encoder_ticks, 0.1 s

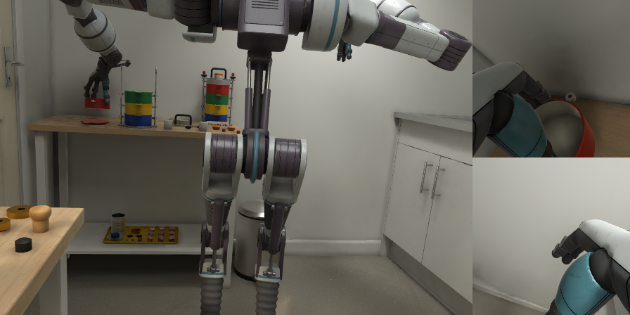R joints 77 73 -25 118 -110 88 -146, 651 -428 1158, 0 0 -100, 100 0 0, 119, tips 21 -14 152, 30 130 154, 6 130 155. L joints -34 109 32 85 57 -49 87, 724 734 878, 2 3 -100, -61 -79 -4, 115, tips 21 12 152, 30 -123 155, 5 -124 155. Torso joints 443. Base. Camera -1186 60 1023, 98 -1 -20, 0 -100 7
2926,2883,1758,3388,801,3045,384,119,21,-14,152,30,130,154,6,130,155,1661,3293,2410,3019,2697,1492,3035,115,21,12,152,30,-123,155,5,-124,155,443,0,0,2048

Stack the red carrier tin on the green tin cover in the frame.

2925,2882,1757,3387,799,3045,383,119,21,-14,152,30,130,154,6,130,155,1747,3216,2423,3100,2697,1465,2888,100,22,-14,157,28,-114,158,7,-116,155,444,0,0,2048
